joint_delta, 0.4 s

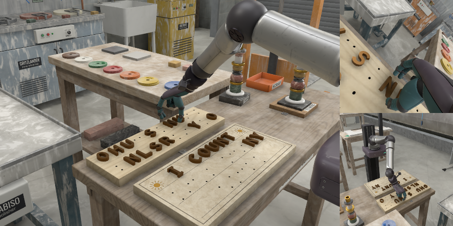R joints -7 76 -35 60 88 39 -81, 753 -53 60, 0 0 -100, 95 31 0, 55, tips 15 11 124, 24 81 125, 6 82 125, -10 40 66, -21 39 59. Torso joints 766. Base. Camera -52 713 601, 66 -62 -43, -68 -73 1

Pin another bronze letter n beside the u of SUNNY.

R506517511490508489488490t500505500i500495500m500495500l499500500 B500500500
